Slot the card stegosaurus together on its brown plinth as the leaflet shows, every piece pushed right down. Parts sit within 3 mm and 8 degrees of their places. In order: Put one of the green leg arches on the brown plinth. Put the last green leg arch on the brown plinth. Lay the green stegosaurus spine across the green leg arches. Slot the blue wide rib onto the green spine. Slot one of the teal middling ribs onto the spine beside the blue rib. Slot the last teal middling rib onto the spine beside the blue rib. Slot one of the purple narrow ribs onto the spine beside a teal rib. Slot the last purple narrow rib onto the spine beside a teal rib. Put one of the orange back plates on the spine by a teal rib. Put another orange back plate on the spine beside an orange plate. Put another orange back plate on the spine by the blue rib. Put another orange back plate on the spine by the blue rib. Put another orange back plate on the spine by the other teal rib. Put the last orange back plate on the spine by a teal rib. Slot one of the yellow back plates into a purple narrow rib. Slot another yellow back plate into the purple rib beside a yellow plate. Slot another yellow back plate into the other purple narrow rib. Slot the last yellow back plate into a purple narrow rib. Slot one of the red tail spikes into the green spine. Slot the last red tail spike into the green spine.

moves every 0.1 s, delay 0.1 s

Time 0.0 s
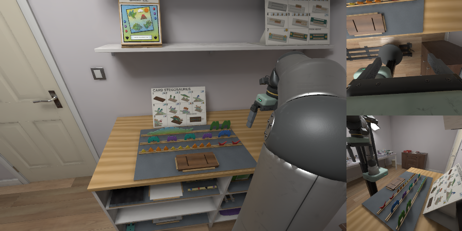C533 R592584358500600500599500512110e545530281

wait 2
R500501500
Re500494500
Re500489500
Re500487500
Re500486500
Re500484500
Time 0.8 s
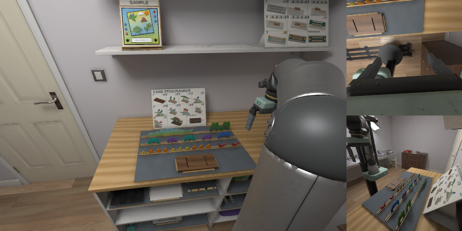C533 R592589358500600500599500512110e545529281

Re500483501
Re500482501
Re500481501
Re501481502
Re501481502
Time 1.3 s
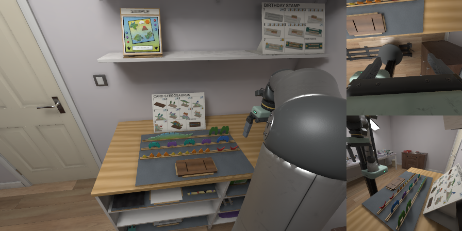C533 R592599358500600500599500512110e545529282

Re501481503
Re501481503
Re501481504
Re501481504
Re501482504
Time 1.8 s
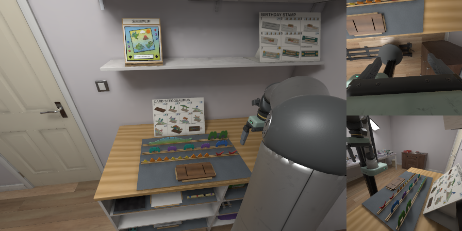C533 R592610358500600500599500512110e546529284

Re501485504
R500499500e501488503
Re501491502
hold
Re500497501
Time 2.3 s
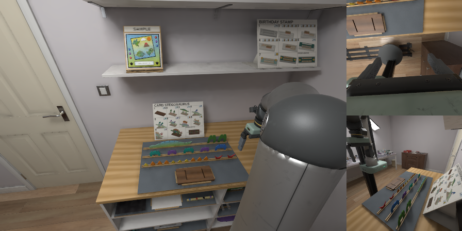C533 R592618358500600500599500512110e546531286

hold
hold
hold
hold
R499499500
R498499500 B500498500
